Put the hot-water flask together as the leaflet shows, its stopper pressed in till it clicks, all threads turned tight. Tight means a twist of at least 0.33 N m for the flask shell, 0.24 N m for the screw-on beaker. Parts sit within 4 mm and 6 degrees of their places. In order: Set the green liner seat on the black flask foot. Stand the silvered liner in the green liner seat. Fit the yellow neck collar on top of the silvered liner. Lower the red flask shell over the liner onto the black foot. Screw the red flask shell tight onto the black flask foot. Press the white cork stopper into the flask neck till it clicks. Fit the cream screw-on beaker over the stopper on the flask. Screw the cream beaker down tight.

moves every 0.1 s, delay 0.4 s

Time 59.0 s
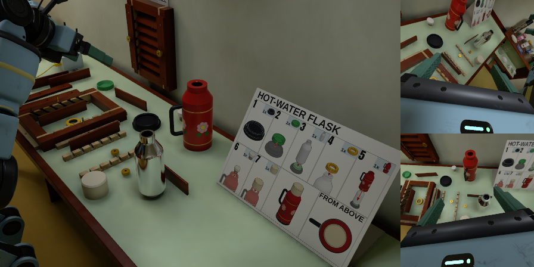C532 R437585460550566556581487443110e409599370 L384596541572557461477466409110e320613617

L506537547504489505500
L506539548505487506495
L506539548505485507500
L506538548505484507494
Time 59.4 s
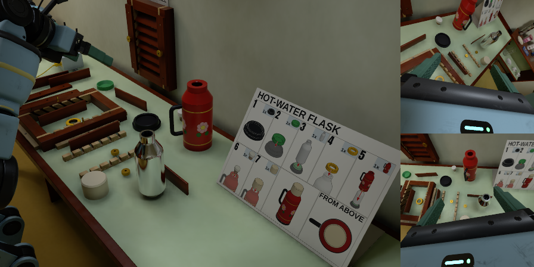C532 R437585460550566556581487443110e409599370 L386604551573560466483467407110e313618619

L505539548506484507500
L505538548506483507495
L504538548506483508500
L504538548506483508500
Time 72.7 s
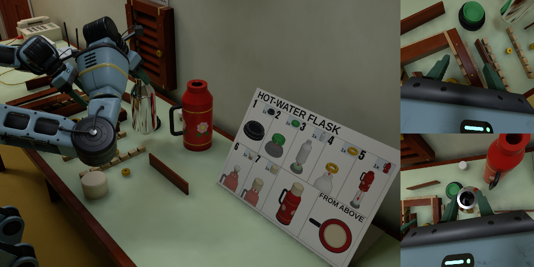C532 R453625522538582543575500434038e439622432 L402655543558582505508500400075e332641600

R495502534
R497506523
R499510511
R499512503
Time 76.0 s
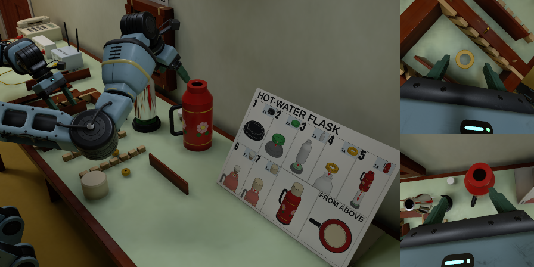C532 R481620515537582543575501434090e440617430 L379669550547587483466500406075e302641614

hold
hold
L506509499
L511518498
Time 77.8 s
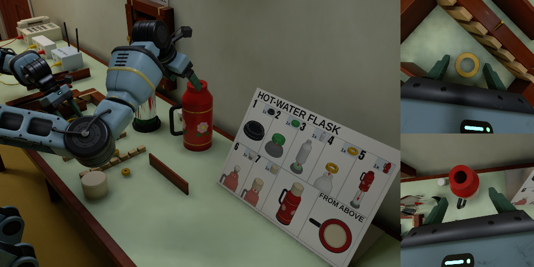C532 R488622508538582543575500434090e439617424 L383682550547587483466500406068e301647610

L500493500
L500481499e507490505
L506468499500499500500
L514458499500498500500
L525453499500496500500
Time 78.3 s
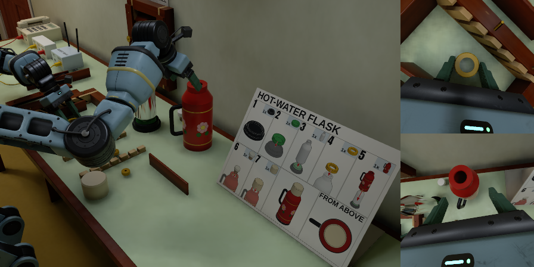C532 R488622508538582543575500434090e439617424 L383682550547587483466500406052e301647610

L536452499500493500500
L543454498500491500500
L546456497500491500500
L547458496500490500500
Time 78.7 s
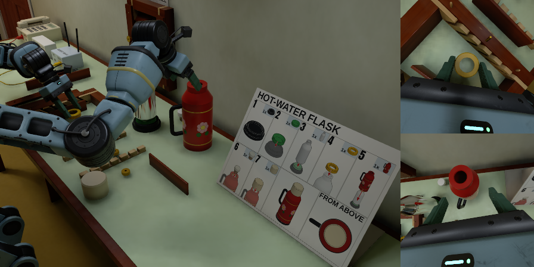C532 R488622508538582543575500434090e439617424 L386669549547587484468500405052e308642612

L548460495501489499500
L549460495501490499500
L549460495500491499500
L546462496500492499500
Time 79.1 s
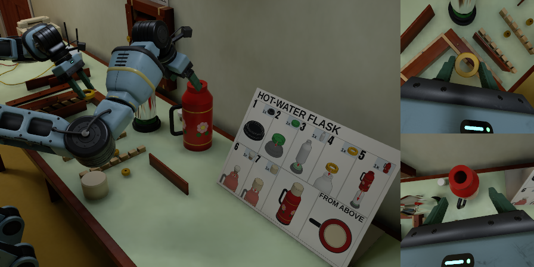C532 R488622508538582543575500434090e439617424 L403649549548587489479499402052e329632607

L542466496500494499500
L533475497500496499500
L523487499
L513497500501499499500
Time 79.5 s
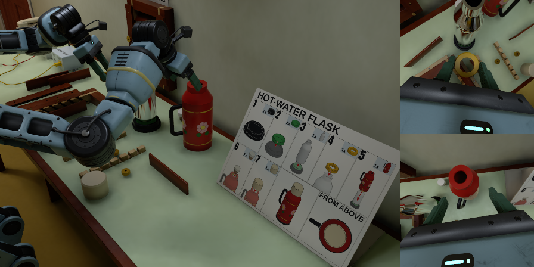C532 R488622508538582543575500434090e439617424 L424632547549587497494500400052e348619596

hold
L501500500
hold
hold
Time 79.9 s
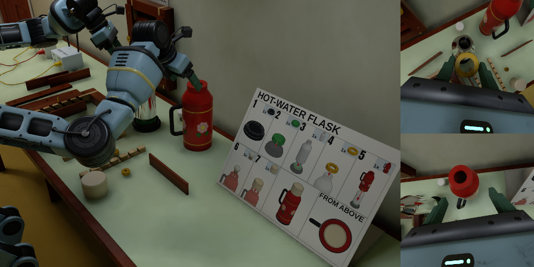C532 R488622508538582543575500434090e439617424 L438621545550587500500500400052e357609587

L511501504
L522503507
L525505507499500500500
L522507506
L514510504
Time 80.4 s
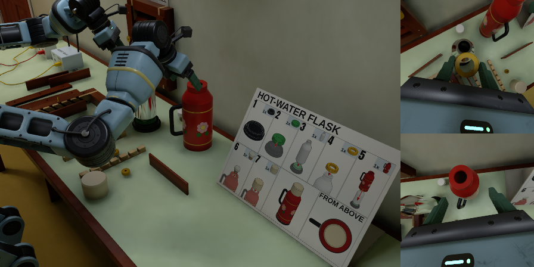C532 R488622508538582543575500434090e439617424 L440621545550587501501501400052e357609586

L505512501
L500512500
L500510500
L500506500
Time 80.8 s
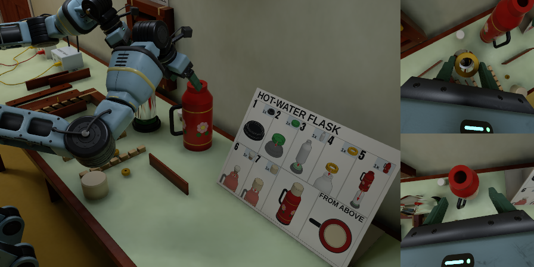C532 R488622508538582543575500434090e439617424 L449624548550587500501499400052e360607582

hold
hold
hold
L500501501500500500518
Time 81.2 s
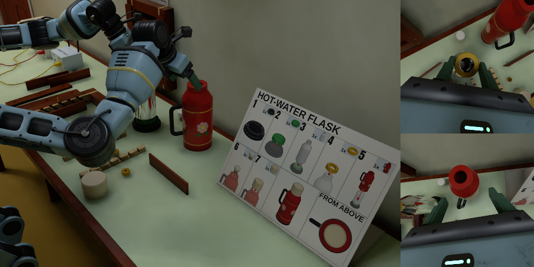C532 R488622508538582543575500434090e439617424 L450628548550587500501500400052e360610581

L500500500
L500499500
hold
hold
hold
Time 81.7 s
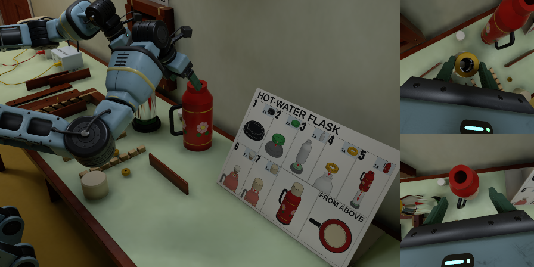C532 R488622508538582543575500434090e439617424 L450628548551586500501500400057e360610582

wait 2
R503495506500504500500 L499490500
R506490513500508500500 L497480500
R507485517500513500500 L493474501
R508484516500516500500 L488477502
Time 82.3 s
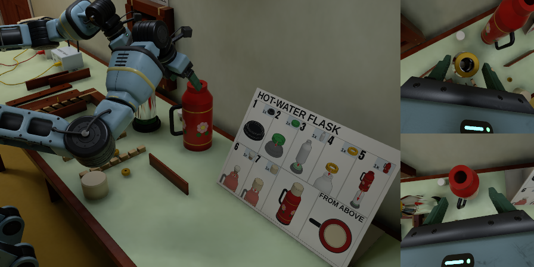C532 R488622508538582543575500434090e439617424 L450628548550586500501500400070e360610582

R508485513500514500500 L480485505
R507491510500510500500 L471497507
R506501506500506500500 L460506511500500501500
R505510503500503500500 L452509514
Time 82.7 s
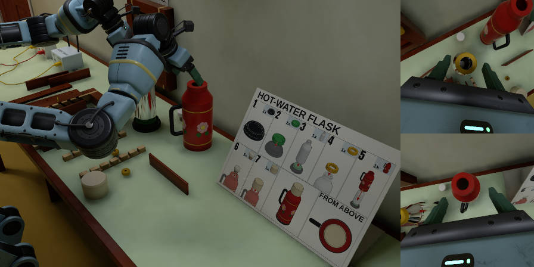C532 R490618512542582538567500426090e440614430 L449621548550586500501500400070e360606582

R503509501 L448508515
L447505515e466509534
L450503514e466499532
L456502512e469499526
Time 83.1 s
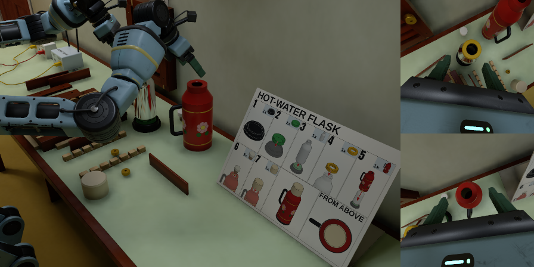C532 R493614517548582531555500416090e441611439 L437618551551586500501500400070e354608591

L467501508e478501517
L478500504e484496512
R500501500 L489501502e491495507
hold
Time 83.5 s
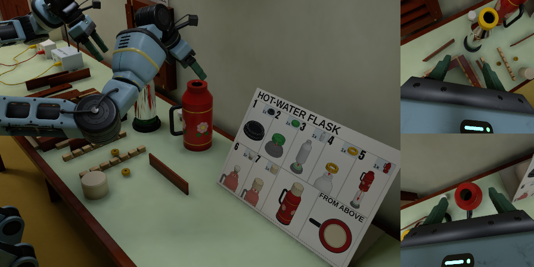C532 R494616517548582531554500416090e441612439 L415620558551586501501500400070e340611605

hold
hold
R504510506
R508520512
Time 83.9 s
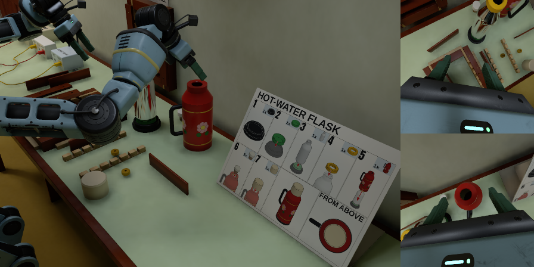C532 R494616517548582531554500416090e441612439 L404620560550586501501500400070e333610611

R508526511
R505525505
R502521502
R500516500
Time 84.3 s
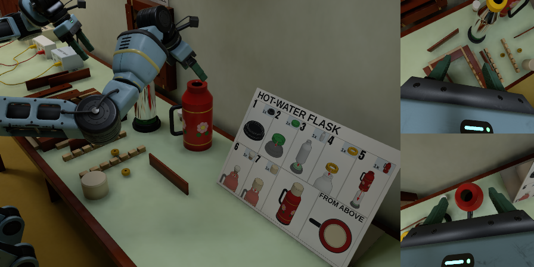C532 R494619519548582531554500416090e441612439 L404620560550586500501500400070e333610611

R500508500
hold
hold
hold
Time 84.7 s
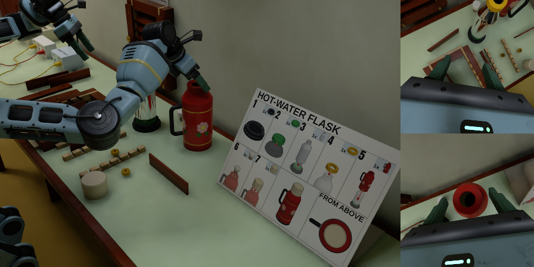C532 R496629522548582531554500416090e440617440 L404621560550587500501500400070e333610611

R500499500500501500460
R500500500500501500460
R500500500500500500460
hold
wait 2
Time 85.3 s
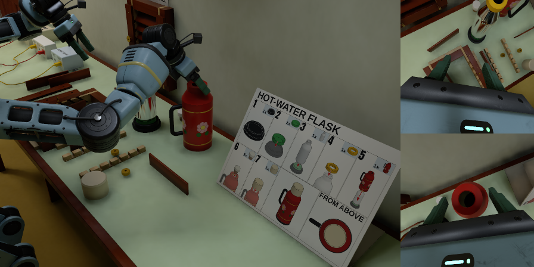C532 R496630521548582531553500415090e440618440 L404621560550587500501500400070e333610611

R500500500500500500469
hold
hold
hold
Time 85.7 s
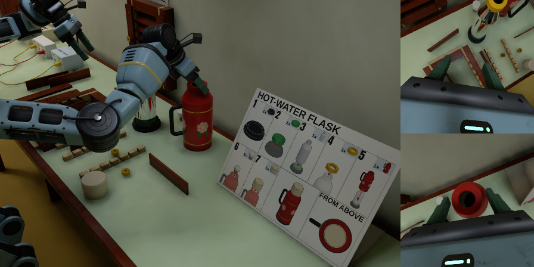C532 R496630521548582531553500415072e440618440 L404621560550587500501500400070e333610611

R500493500
R500481500
R497464502500497500500
R491449505500493500500
R485440507501488499500
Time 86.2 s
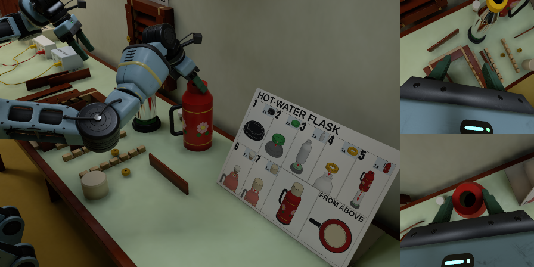C532 R496630521548582531553500415062e440618440 L404621560550587500501500400070e333610611

R481438509501484499500
R477441510501481500500
R474441511501479500500
R470443511500477499500
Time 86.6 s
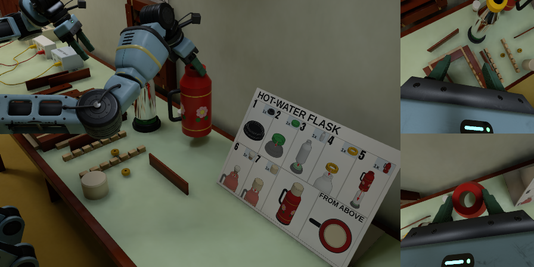C532 R494613523546582534559500420062e441611443 L404621560550587500501500400070e333610611

R467446513500476499500
R464452516501477500500
R461459520501479500500
R459469526501481499500e490474519
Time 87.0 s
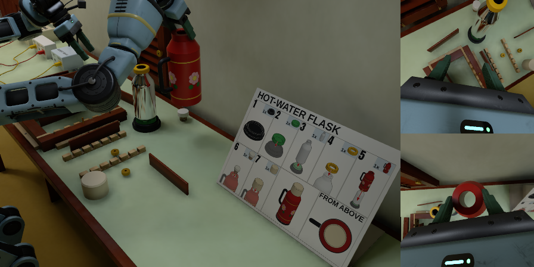C532 R484588527534582546580500440062e440596448 L404621560550587500501500400070e333610611

R457477534501483499500
R460487535500486500500
R466498533500490500500
R476506524500494500500
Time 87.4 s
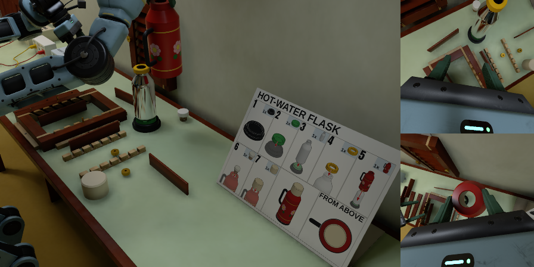C532 R467569534517582555595500470062e437583455 L404621560550587500501500400070e333610611

R487513512500497500500
R496513503
hold
R500501499
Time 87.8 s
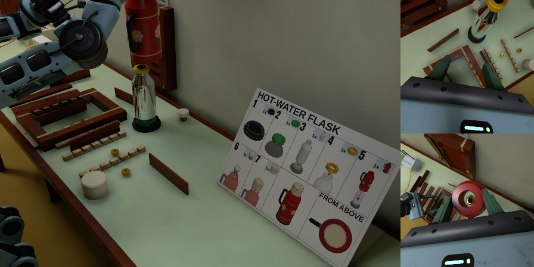C532 R451565548507582557599499488062e432577465 L404621560550587500501500400070e332610611

hold
hold
R500507499
R499516498
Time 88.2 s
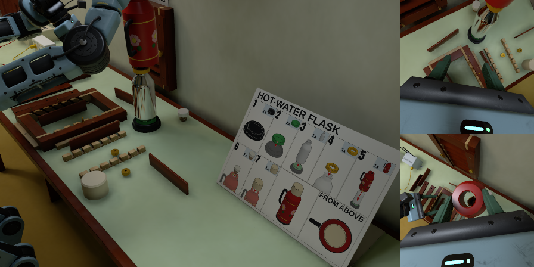C532 R449569550506582557599500490062e433580466 L404621560550587500501500400070e332610611

R500527498
R500535499
R500541499
R500544500
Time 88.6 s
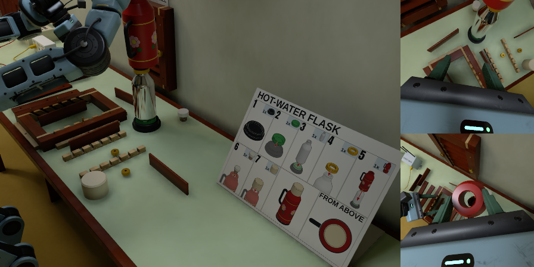C532 R449571550506582557599500490062e433581466 L404621560550586500501500400070e332610611

R500545500
R500545500
R499544500499500501500
R499543500
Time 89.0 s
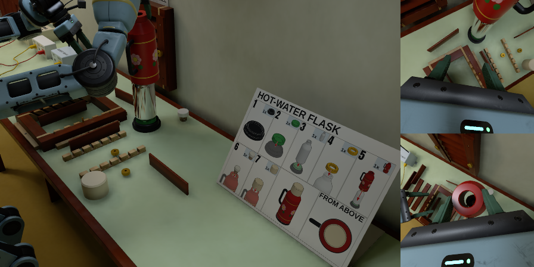C532 R449587549506582557599500490062e437593461 L404621560550587500501500400070e332610611

R500540499
R500535499
R500526500
R500517500
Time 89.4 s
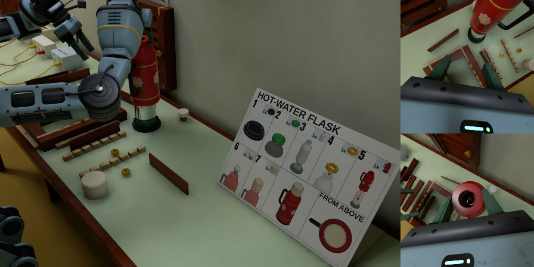C532 R449606549505582557600500490062e439606456 L404621560550587500501500400070e332610611

R500508500
R500502499
hold
hold
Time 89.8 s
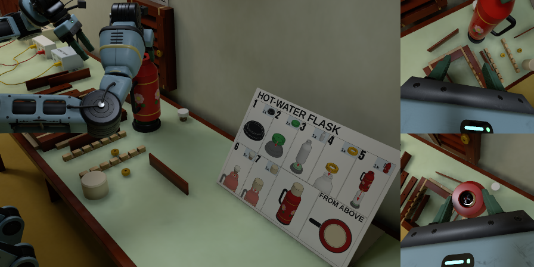C532 R449620549505582557600501490062e439616452 L404621560550587500501500400070e332610611

R497500500499500499500
R495502500498500499500
R496503500
R499505500
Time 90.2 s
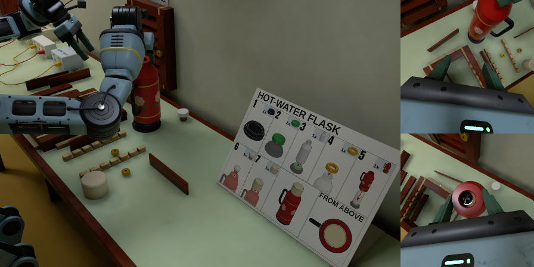C532 R449621549505582557600501490062e438617451 L404621560550587500501500400070e332610611

R500507500
R500508499
R500507499
R500505500
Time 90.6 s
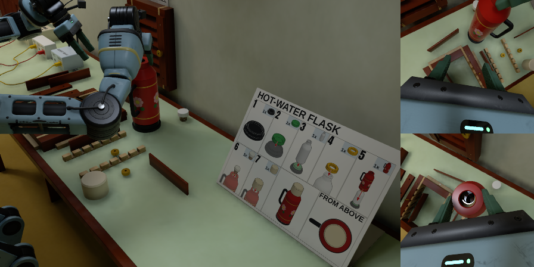C532 R448622549506583556600499490062e438617451 L404621560550587500501500400070e332610611

Re499505502
hold
hold
hold
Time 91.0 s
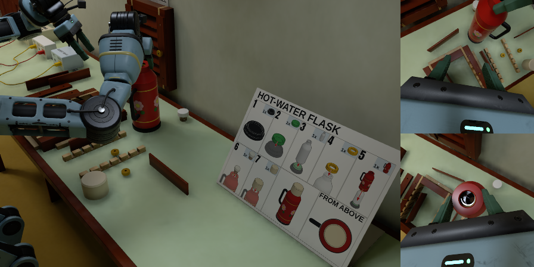C532 R448626549506583556600500490062e438619451 L404621560550587500501500400070e332610611

R500501500500500500524
R500500500
hold
R500498500
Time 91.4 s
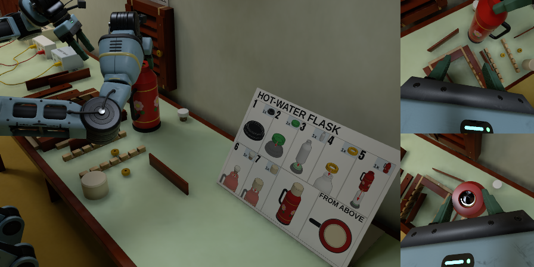C532 R448626549506583556600499490062e438620451 L404621560550587500501500400070e333610611

R500499500
hold
hold
hold
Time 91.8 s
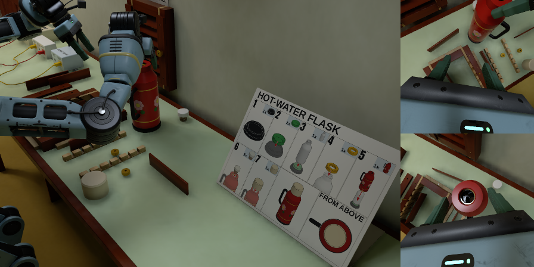C532 R448626549506583556600499490086e438620451 L404621560550587500501500400070e333610611

R500500500496495501500
R499501500491489501500
R499501501486481500500
R500501501482475498500
R500501500481470496500
R499501500482467494497e491467531
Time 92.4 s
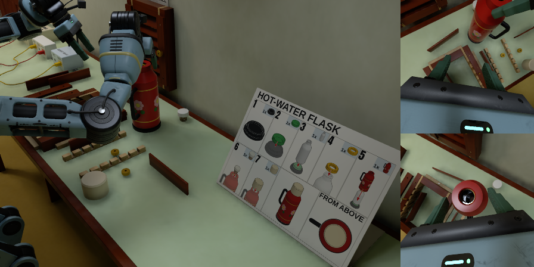C532 R448626549504584554600500493086e438619452 L404621560550587500501500400070e333610611

R499501500484463492500e490463525
R500500500486461490500e489463523
R501501500490458489500
R500500500494455490500e493481510
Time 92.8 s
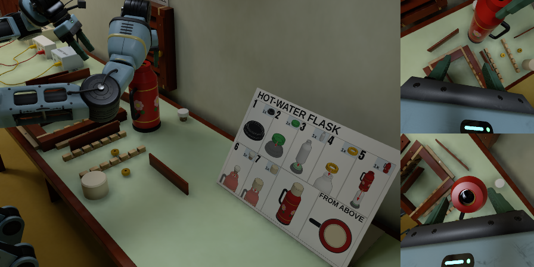C532 R448626549491595531596500528086e436609464 L404621560550587500501500400070e333610611

R500500500497452493500
R501500500500450495500
R500502500501449497500
R500500500501449499500
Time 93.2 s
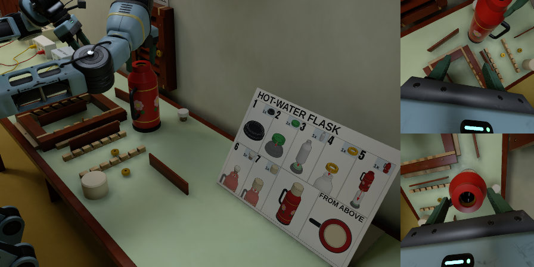C532 R448626549495600504565500576083e432595474 L404621560550587500501500400070e333610611

R500500500500450499500
R500500500501450499500
R500500500501453499500
R500500500501459499500
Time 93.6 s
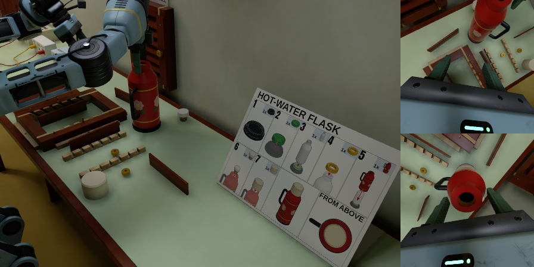C532 R448627549500600500497500600083e431592475 L404621560550587500501500400070e333610611

R500500500500469499500
R500500500500478499500
R500500500500489500500
R500500500500497500500
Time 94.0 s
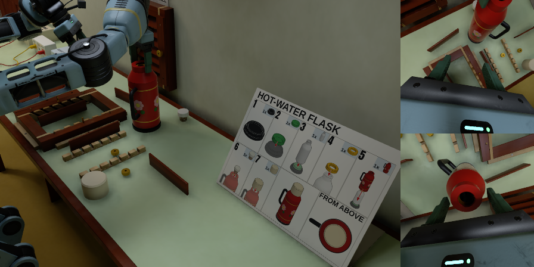C532 R448626549500600500431500572083e431592475 L404621560550587500501500400070e333610611

hold
R500500500500500500500
R500500500500500500465
R500501499499500499500
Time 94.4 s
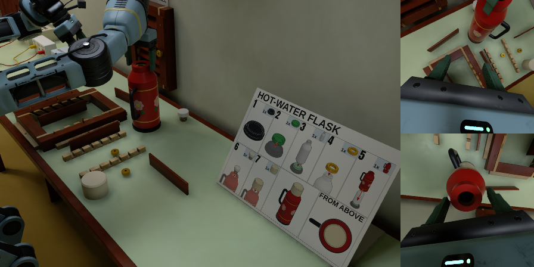C532 R448626549500600500411500545083e431591475 L404621560550587500501500400070e333610611

R500502499497500499500
hold
hold
hold
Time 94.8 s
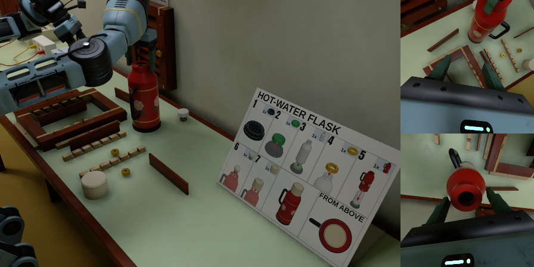C532 R448627549500600499410500545073e431591475 L404621560550587500501500400070e333610611

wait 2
R500502500500513499500
R500503500500528499500
R501504500500541499500
R501504500499550500500
